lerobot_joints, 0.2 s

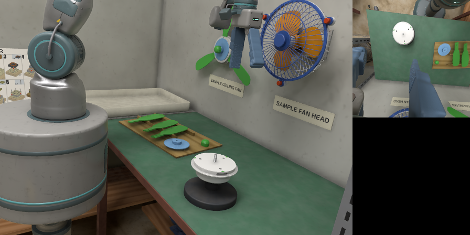R joints 19 15 99 0 66 -19, 506 -162 377, 0 0 -100, 0 100 0, 90. Torso joints 255. Camera 34 -916 481, 36 88 -31, 93 -34 10
{"j1.pos": 18.8, "j2.pos": 14.8, "j3.pos": 99.2, "j4.pos": 0.0, "j5.pos": 65.9, "j6.pos": -18.8, "grip.pos": 100, "t1.pos": 254.7}

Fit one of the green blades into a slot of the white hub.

{"j1.pos": 17.4, "j2.pos": 13.2, "j3.pos": 101.7, "j4.pos": -0.5, "j5.pos": 63.3, "j6.pos": -17.7, "grip.pos": 100, "t1.pos": 254.7}
